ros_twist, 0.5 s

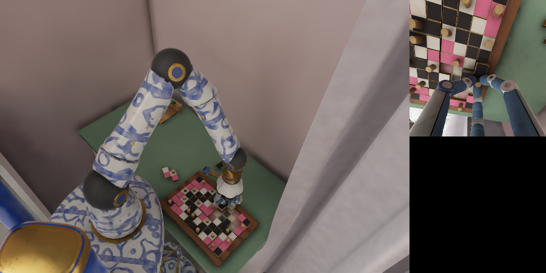R 217 -323 813, 0 0 -100, 56 -83 0, 7, tips 0 -11 146, 11 6 146, -10 5 146. Base. Camera -306 -266 1784, 64 4 -77, 10 -99 3

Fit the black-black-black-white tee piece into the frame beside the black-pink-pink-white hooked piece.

twist: {linear: {x: -0.004, y: -0.004, z: -0.005}, angular: {x: 0.00, y: 0.00, z: 0.02}}
gripper: {position: 0.000}
thumb: {thumb_x: 0.000, thumb_y: 0.000, thumb_z: 0.000}
index: {index_x: 0.000, index_y: 0.000, index_z: 0.000}
middle: {middle_x: 0.000, middle_y: 0.000, middle_z: 0.000}
cmd_vel: {linear: {x: 0.000, y: 0.000}, angular: {z: 0.000}}
